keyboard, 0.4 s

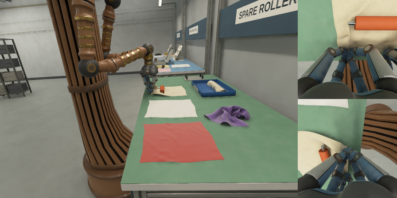R -12 323 1097, 0 100 0, -65 0 76, 0, tips 0 -10 183, 10 0 183, 0 10 181, -12 3 184. L -6 328 1237, 0 100 0, 65 0 -76, 9, tips 0 22 177, 12 3 177, 2 -7 182, -4 6 181. Base. Camera 1186, -2 34 94, 100 7 0

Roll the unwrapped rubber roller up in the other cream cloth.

R> d10 r13 s1 L> d10 r13 s1 x9
